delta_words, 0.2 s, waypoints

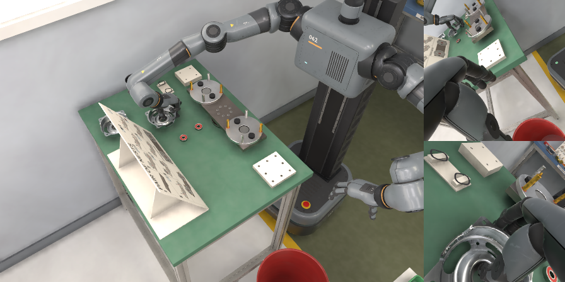R -206 1106 1037, 2 100 2, 69 -3 73, 38, tips 17 18 124, 26 73 124, 6 74 125, -13 40 67. L 405 982 536, 0 100 0, 68 0 -73, 96, tips 17 13 122, 29 -106 123, 6 -107 125, -18 -107 121. Base. Camera 1124, -2 78 62, 100 3 0

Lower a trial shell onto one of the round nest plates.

R right 0 tipaway 0 close 17t500510498i499495500m500494498r500500499 L right 0 tipaway 0 B500500500
